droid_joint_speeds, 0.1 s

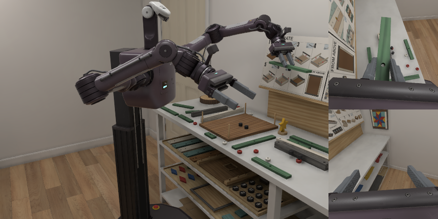R joints 128 87 -101 108 -57 -23 -66, 599 -465 422, 89 -19 -42, -21 -98 0, 110. L joints 133 53 -123 71 -53 44 -103, 655 304 399, 45 -54 -71, -76 -64 0, 29. Torso joints 731. Base. Camera 778 -1310 668, -43 85 -30, 90 44 -4

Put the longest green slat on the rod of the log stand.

[0.03, 0.01, 0.02, 0.05, -0.05, -0.02, 0.04, 0.00, 0.03, 0.05, -0.01, 0.03, -0.02, 0.00, -0.02, 1.00, 0.000, -0.022, 0.017, 0.09]
